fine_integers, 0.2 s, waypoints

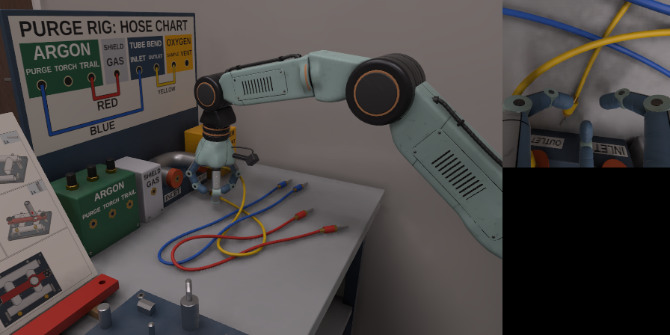R 617 -75 18, 8 -5 -100, 39 92 -1, 38, tips 0 -27 133, 24 14 133, -23 13 133. Base. Camera 142 628 419, 44 -82 -36, -88 -48 2
61715,-7497,1817,6120,29872,-442,3809,0,-2685,13305,2369,1365,13261,-2340,1335,13294,0,0,0

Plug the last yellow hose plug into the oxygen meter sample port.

62124,-8606,1813,6337,30274,-304,3743,0,-2585,13205,2356,1328,13272,-2347,1391,13280,13,0,1
